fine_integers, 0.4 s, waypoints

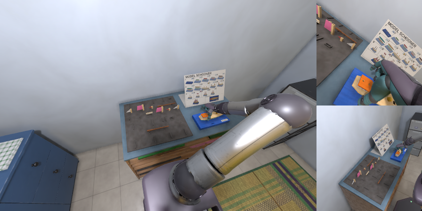R 452 -375 115, 5 4 -100, 100 -1 4, 62, tips 15 -6 124, 15 98 125, 6 44 74, -10 40 66, -21 39 60. Base. Head -16 47. Camera 35 129 812, 64 -18 -74, -27 -96 0
45231,-37469,11538,22309,22054,953,6181,1524,-585,12432,1500,9805,12527,621,4386,7410,-984,4033,6587,-2144,3903,5954,0,0,0,-2782,8265

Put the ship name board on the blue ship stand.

48666,-30280,14266,25154,18792,764,4800,1532,406,12459,1504,8887,12543,623,4391,7417,-986,4033,6599,-2115,3908,5960,0,-3,0,-2778,8266
